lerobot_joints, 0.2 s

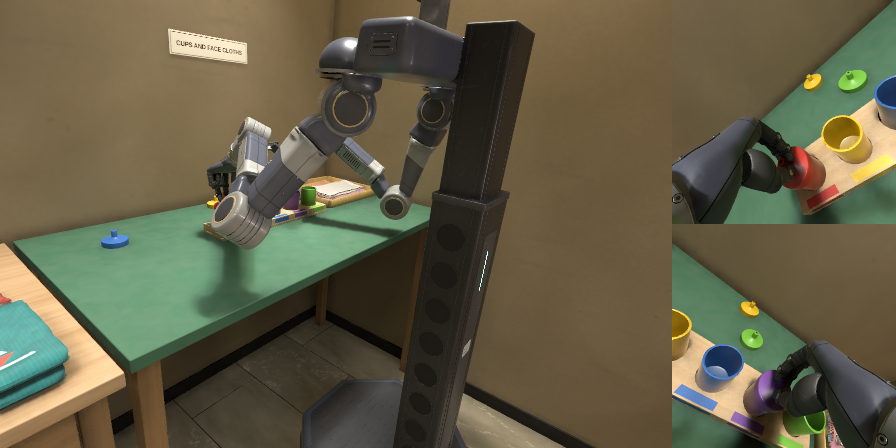R joints -4 23 -18 104 -8 -85 21, 524 -88 109, 12 2 -99, 99 0 12, 6, tips 15 37 124, 25 58 126, 6 58 125, -10 43 56, -22 42 51. L joints 48 42 -72 108 16 -84 35, 520 182 109, 8 7 -99, -100 0 -8, 5, tips 16 -36 124, 23 -52 125, 7 -59 126, -10 -43 56, -22 -42 51. Torso joints 575. Base. Camera -380 798 417, 59 -74 -33, -77 -64 7
{"right_j1.pos": -3.9, "right_j2.pos": 22.5, "right_j3.pos": -18.1, "right_j4.pos": 104.5, "right_j5.pos": -8.3, "right_j6.pos": -84.9, "right_j7.pos": 21.1, "right_grip.pos": 7, "right_thumb_x.pos": 14.9, "right_thumb_y.pos": 37.0, "right_thumb_z.pos": 123.9, "right_index_x.pos": 24.6, "right_index_y.pos": 58.4, "right_index_z.pos": 125.9, "right_middle_x.pos": 6.2, "right_middle_y.pos": 58.2, "right_middle_z.pos": 124.5, "right_ring_x.pos": -10.2, "right_ring_y.pos": 42.6, "right_ring_z.pos": 55.9, "right_little_x.pos": -21.9, "right_little_y.pos": 41.7, "right_little_z.pos": 51.3, "left_j1.pos": 47.6, "left_j2.pos": 41.8, "left_j3.pos": -71.6, "left_j4.pos": 107.6, "left_j5.pos": 15.7, "left_j6.pos": -84.0, "left_j7.pos": 34.7, "left_grip.pos": 5, "left_thumb_x.pos": 16.3, "left_thumb_y.pos": -35.7, "left_thumb_z.pos": 124.3, "left_index_x.pos": 23.2, "left_index_y.pos": -52.4, "left_index_z.pos": 124.5, "left_middle_x.pos": 6.6, "left_middle_y.pos": -58.6, "left_middle_z.pos": 126.4, "left_ring_x.pos": -10.0, "left_ring_y.pos": -42.9, "left_ring_z.pos": 55.6, "left_little_x.pos": -21.9, "left_little_y.pos": -41.7, "left_little_z.pos": 50.9, "t1.pos": 575.0, "forward.pos": 0.0, "left.pos": 0.0, "turn_left.pos": 0.0}

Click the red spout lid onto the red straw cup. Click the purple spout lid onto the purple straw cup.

{"right_j1.pos": -3.9, "right_j2.pos": 22.5, "right_j3.pos": -18.1, "right_j4.pos": 104.4, "right_j5.pos": -8.3, "right_j6.pos": -84.9, "right_j7.pos": 21.1, "right_grip.pos": 12, "right_thumb_x.pos": 14.9, "right_thumb_y.pos": 34.0, "right_thumb_z.pos": 123.9, "right_index_x.pos": 24.6, "right_index_y.pos": 61.4, "right_index_z.pos": 125.9, "right_middle_x.pos": 6.2, "right_middle_y.pos": 61.2, "right_middle_z.pos": 124.5, "right_ring_x.pos": -10.3, "right_ring_y.pos": 42.9, "right_ring_z.pos": 55.5, "right_little_x.pos": -21.3, "right_little_y.pos": 40.8, "right_little_z.pos": 52.1, "left_j1.pos": 47.8, "left_j2.pos": 41.7, "left_j3.pos": -71.7, "left_j4.pos": 107.4, "left_j5.pos": 15.7, "left_j6.pos": -83.9, "left_j7.pos": 34.7, "left_grip.pos": 12, "left_thumb_x.pos": 16.3, "left_thumb_y.pos": -31.7, "left_thumb_z.pos": 124.3, "left_index_x.pos": 23.2, "left_index_y.pos": -56.4, "left_index_z.pos": 124.5, "left_middle_x.pos": 6.6, "left_middle_y.pos": -61.6, "left_middle_z.pos": 126.4, "left_ring_x.pos": -10.1, "left_ring_y.pos": -43.1, "left_ring_z.pos": 55.3, "left_little_x.pos": -21.6, "left_little_y.pos": -41.7, "left_little_z.pos": 50.9, "t1.pos": 574.8, "forward.pos": 0.0, "left.pos": -0.1, "turn_left.pos": 0.0}
